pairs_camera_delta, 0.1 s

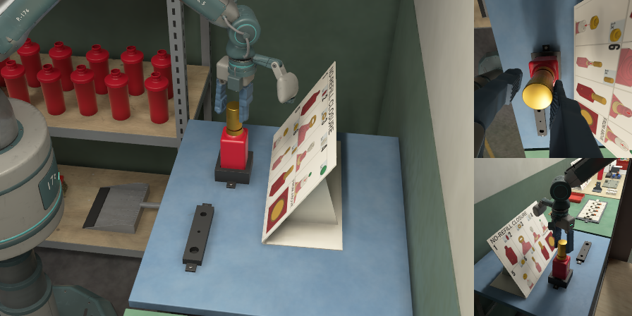R 12 -108 1629, 0 77 64, 88 30 -36, 50. Base. Camera 1955, 0 -77 -64

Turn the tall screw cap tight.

position x=+3 y=-1 z=+2 rotation rx=+0.0 ry=-7.0 rz=-5.7 | base forward=+0 left=+0 turn_left=+0.0
